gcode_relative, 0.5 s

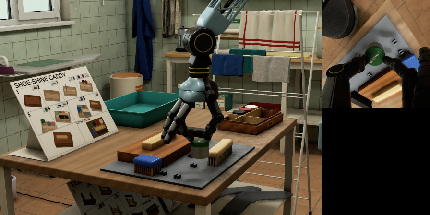R 506 316 995, 1 0 -100, 68 73 1, 30, tips 0 -28 176, 30 106 171, 0 25 178, -30 98 174. Base. Camera -200 1604 1408, 53 -82 -22, -84 -54 -2

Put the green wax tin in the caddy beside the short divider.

G91 G1 X36.4 Y-129.9 Z10.7 A0.0 B0.0 C0.0 S14.5
M100 (thumb) 0.0 1.5 -0.7
M100 (index) 0.0 -3.1 1.0
M100 (ring) 0.0 -1.5 0.5
